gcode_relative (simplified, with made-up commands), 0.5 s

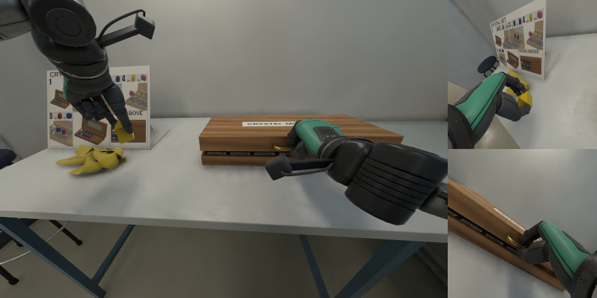R 623 -123 70, 62 1 -78, 78 1 62, 0, tips 15 42 123, 23 54 125, 6 52 125, -10 41 58, -21 40 52. L 595 276 148, 18 -2 -98, -56 -83 -8, 23, tips 16 -29 124, 24 -67 125, 6 -67 125, -10 -43 56, -22 -42 51. Base. Head 6 5. Camera 293 10 267, 85 10 -51, 9 -99 -5

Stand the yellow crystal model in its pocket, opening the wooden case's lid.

T1 G91 G1 X29.9 Y0.3 Z78.1 A0.1 B0.8 C0.0 S0.0
T1 M100 (index) 0.2 -1.4 -0.4
T1 M100 (ring) -0.9 1.5 -1.8
T1 M100 (little) -0.6 1.7 -1.6
T2 G91 G1 X0.0 Y0.0 Z0.0 A0.0 B0.0 C0.0 S8.1
